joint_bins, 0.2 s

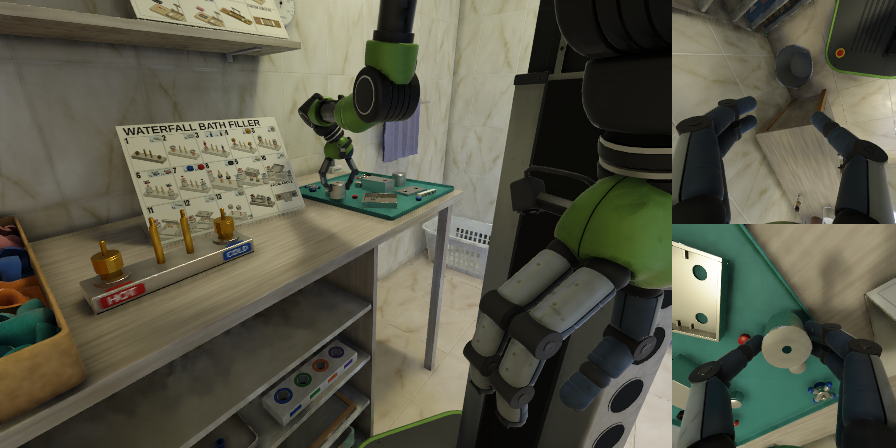R joints 80 3 87 -37 -99 -79, 85 -614 56, 3 -1 -100, 100 -8 3, 41, tips 0 -29 145, 12 29 146, -12 30 146. L joints 0 -44 136 0 -110 0, 209 219 133, 38 0 -93, -93 0 -38, 60, tips 0 39 145, 12 -38 146, -12 -38 146. Torso joints 768. Base. Camera 382 331 314, -27 -89 -36, -95 30 -2

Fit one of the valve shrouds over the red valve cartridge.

113 119 149 126 120 120 54 128 128 128 128 128 128 128 128 128 128 128 128 128 128 128 122 128 128 128 128 128 128 128 128 128 128 128 128 128
